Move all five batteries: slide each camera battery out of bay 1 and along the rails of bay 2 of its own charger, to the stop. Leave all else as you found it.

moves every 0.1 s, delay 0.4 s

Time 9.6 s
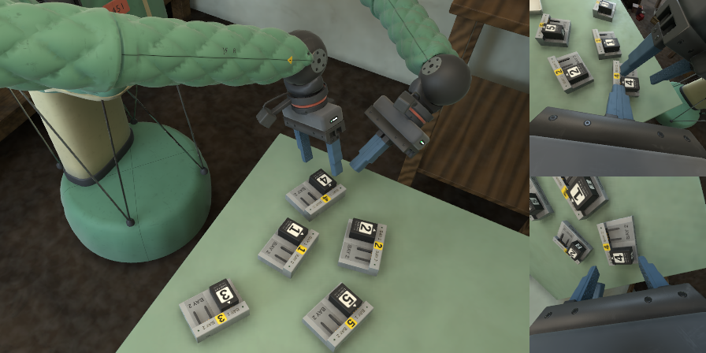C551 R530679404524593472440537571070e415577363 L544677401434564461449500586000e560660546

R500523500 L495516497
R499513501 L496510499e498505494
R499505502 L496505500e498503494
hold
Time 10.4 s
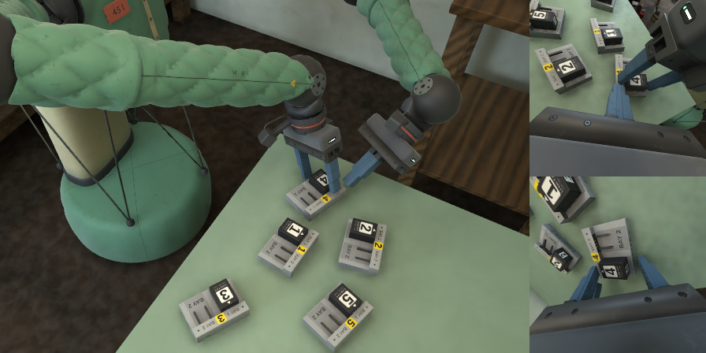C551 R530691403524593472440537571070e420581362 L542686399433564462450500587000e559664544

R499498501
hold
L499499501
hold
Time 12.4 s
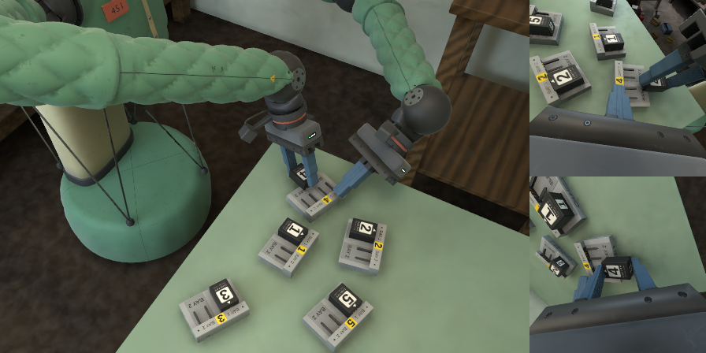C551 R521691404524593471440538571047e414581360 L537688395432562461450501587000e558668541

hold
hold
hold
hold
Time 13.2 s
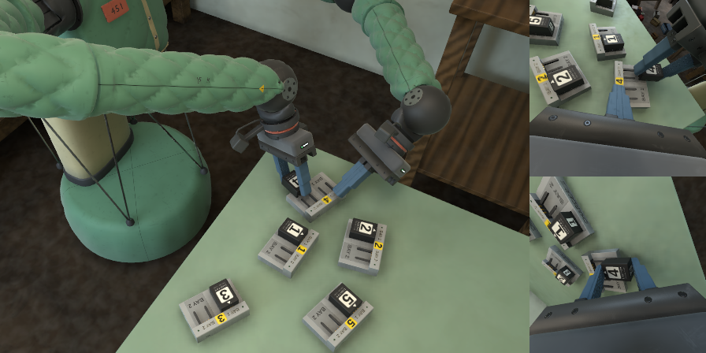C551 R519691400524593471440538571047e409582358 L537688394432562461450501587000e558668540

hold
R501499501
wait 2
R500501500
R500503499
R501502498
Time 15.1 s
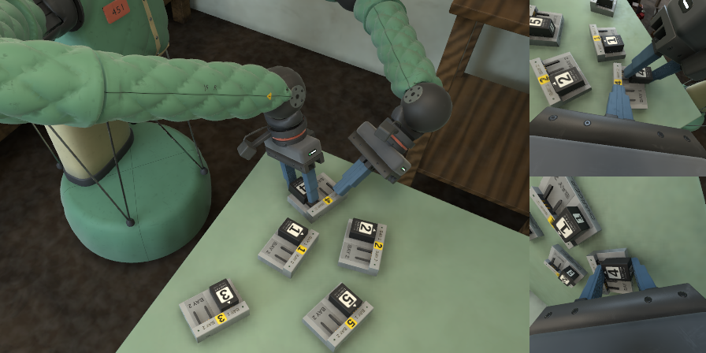C551 R522692397524593471440538571047e410583358 L537687394433564462450500587000e558666540

R498499501 L500500502
hold
hold
hold
R499499501500501500518
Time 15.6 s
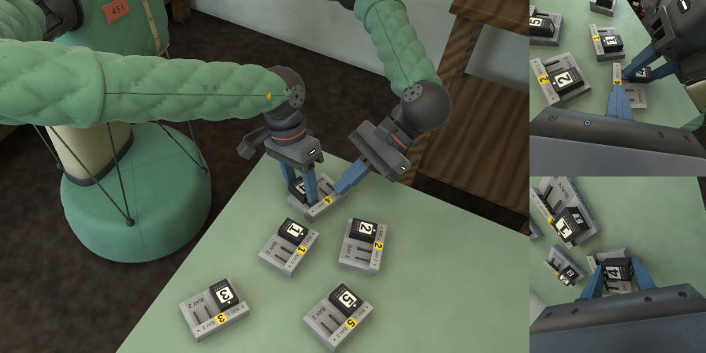C551 R522692397524593471440538571047e410583357 L537686395433564462450500587000e558666541

hold
hold
hold
R500498501503500503520 L503494504
R502494499508500507500 L509486509e501494501
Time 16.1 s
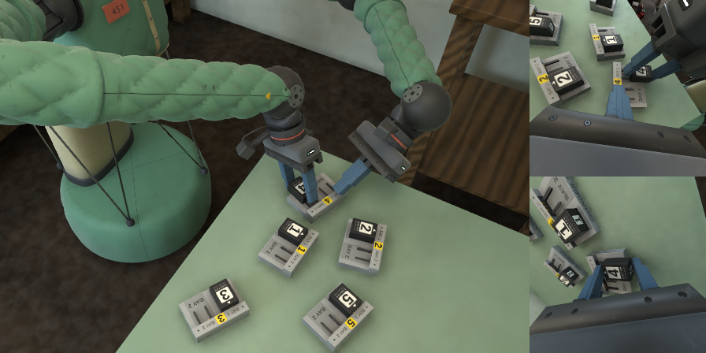C551 R521692397524593471441538571062e410583357 L537687395433564462450500587000e558666541

R502494498512500510508 L512482512
R503491497513500511500 L510485510
R503493497514500511500 L506490506
R503495497514500511500 L504494504
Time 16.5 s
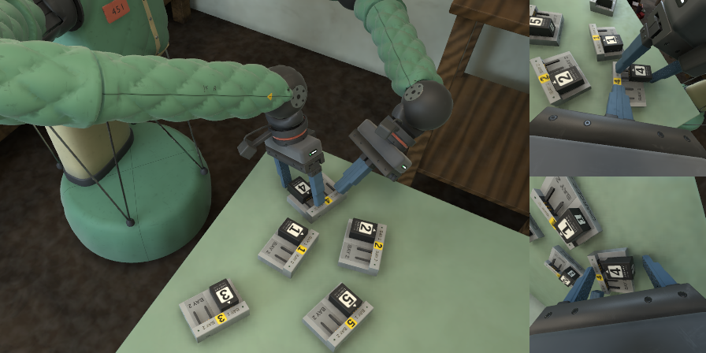C551 R521692397521594474440534572085e410583357 L538686395433564462450500587000e558666541

R503499498511500508500 L502496503
R502503499
R501504500501500501500
R500503501
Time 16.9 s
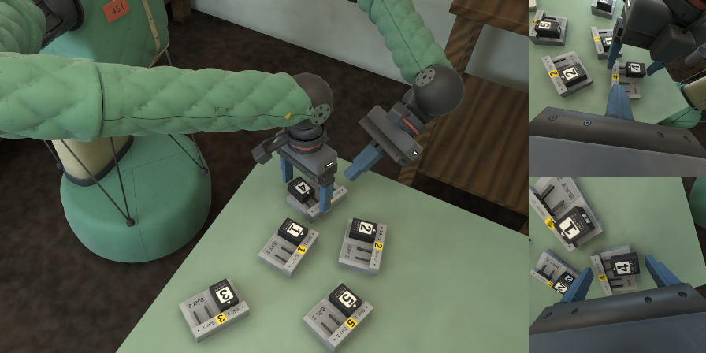C551 R523689395506600493436509576092e410587355 L542681399433564462450500587000e559662544

R499501501500500500460
R499500501 L499497501
L499496501
L499495501
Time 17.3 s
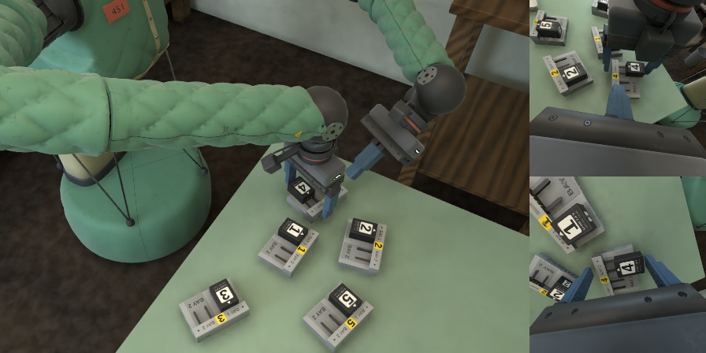C551 R524691394500600500436500577092e412590354 L542680399433564462450500587000e560662544

L500496501
L500495501
L499495502
L499495502
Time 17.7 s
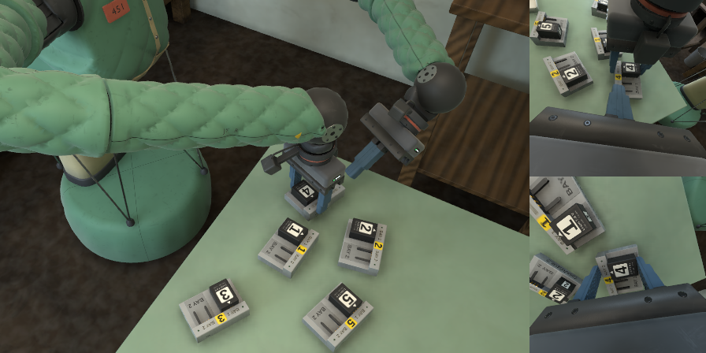C551 R524691394500600500436500577062e412590354 L542679399433564462450500587000e560662544

R500499501500500500511
L500497501
hold
hold
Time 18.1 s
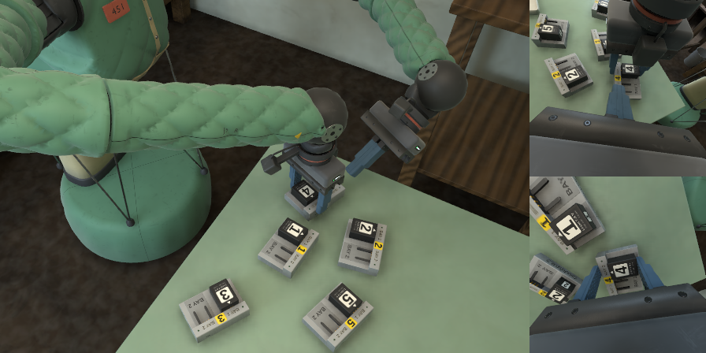C551 R524691394500600500436500577062e412590354 L542678399433564462450500587000e560661544

R499498502
hold
hold
hold
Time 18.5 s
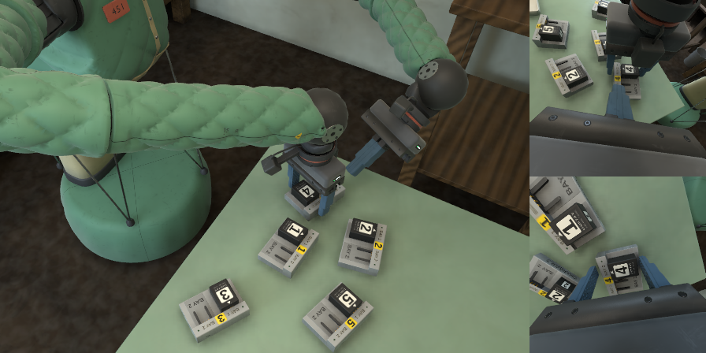C551 R524691394500600500436500577073e412590354 L542678399433564462450500587000e560661544

hold
R500485501 L499498501
R499473500499499500497 L498496499
R496471493496496497500 L493494491500497500500
R491478485494493493500e481501495 L488493482500493500500
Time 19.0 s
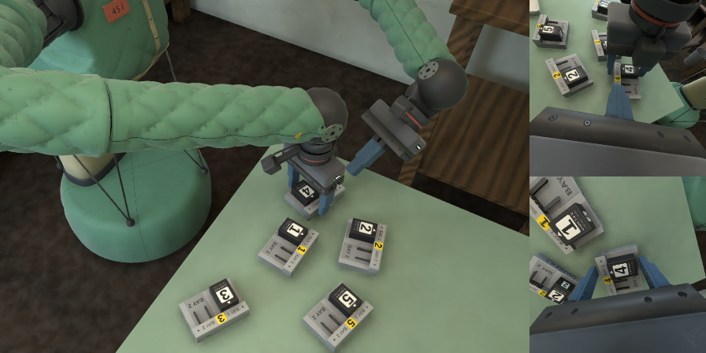C551 R524691394500600500436500577073e412590354 L542678399433564462450500587000e560661544

R488485477491491490500e472507490 L483496474500490499500
R487490474490489489500e470509489 L481498469500489499500
R487494474489488488500 L481500468499488500500
R487497475489488488500 L482502469499488500500e493497480
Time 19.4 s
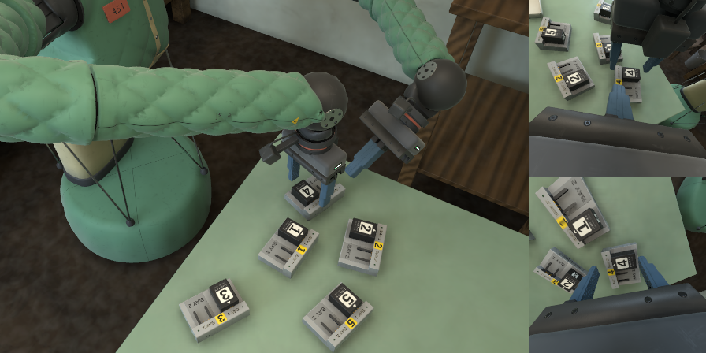C551 R523683392503600497433504574070e409587355 L540677396434564460448500585000e559660543

R489500479491491490500 L485503475500490500500
R492501484493493493500 L488502481500492500500
R496500491496496496500 L494502490499495500500
R498500498498498498500 L496501496
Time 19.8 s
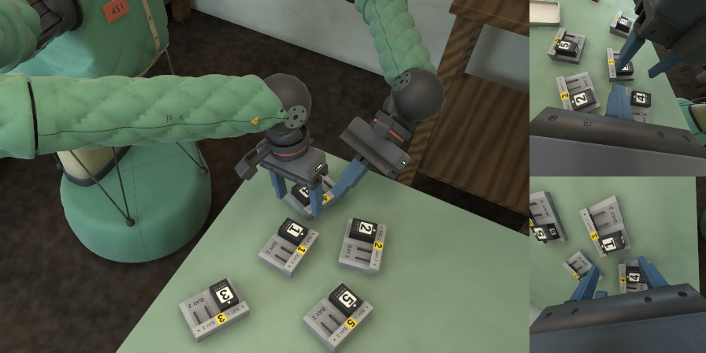C551 R518680381521597485425526561070e393589350 L533677383442564450435500576000e558658537

R499500501
R499499501
hold
hold
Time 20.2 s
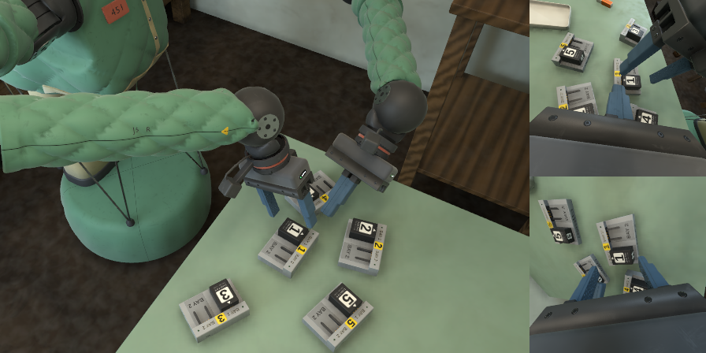C551 R515680375531593480423537552070e383594347 L529678376447564445428500569000e556656533

L499498501
R500498501
hold
L500497501
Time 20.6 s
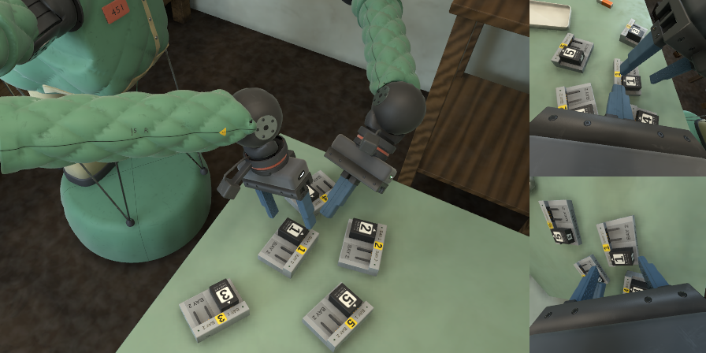C551 R515681375531593480423537551070e382594347 L529679376447564445428500569000e556657532

hold
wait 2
R500510501 L498505500
R500521501500501500500 L496512498
R500525501 L496516496
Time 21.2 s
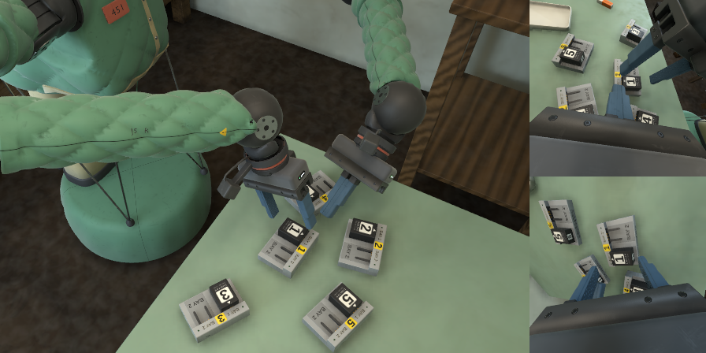C551 R515681375531593480423537551070e382594347 L529678376447564444428500569000e556657532

R500519501 L496514496
R499512501 L497510498
R499505502 L498505499
L499501500
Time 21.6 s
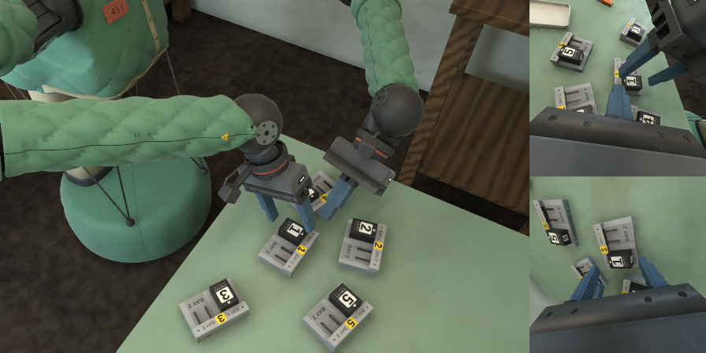C551 R515685375531593480423537552070e384595347 L528681375447564444428500569000e556658532

L499499501
R500498501499500500470
hold
R500498501500500500500
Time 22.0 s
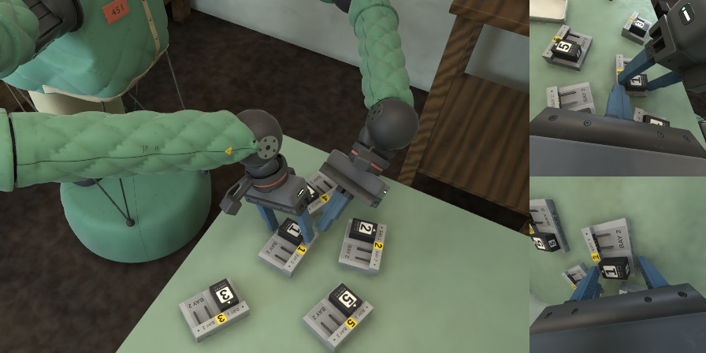C551 R515691375531593479423537552070e386597346 L527686373447564444428500569000e555661530

hold
hold
hold
L499499500
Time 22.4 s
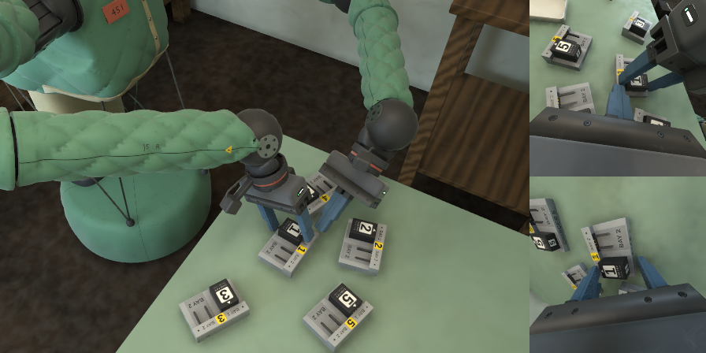C551 R515691375531593479423538552058e386597347 L527686373447564444428500569000e555661530

R499499501500500500490 L493503492
L488507485
L489512487e490509479
R497499502e505505498 L495513495500500500500e493509489
R493499507e501506497 L499514500
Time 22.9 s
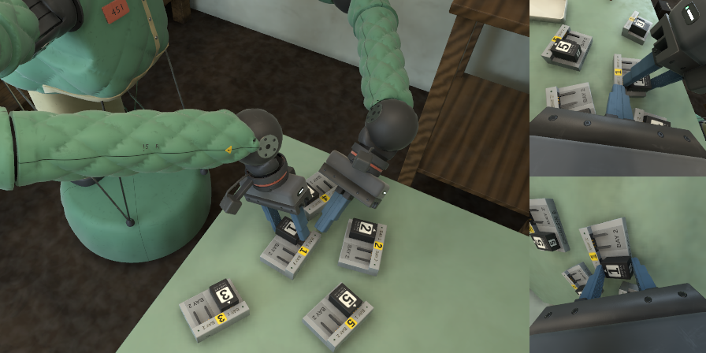C551 R515691375531593479423537552048e386597347 L527686373447564444428500569000e555661530

R488499510
R487498509
R487498504
R486497493
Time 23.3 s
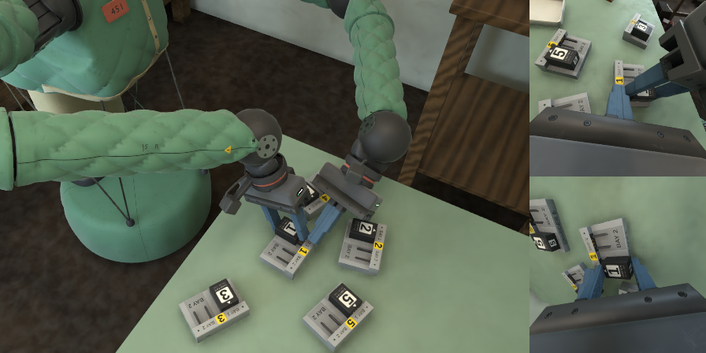C551 R515691375531593479423537552047e386597346 L524688368447563444428501569000e553662525

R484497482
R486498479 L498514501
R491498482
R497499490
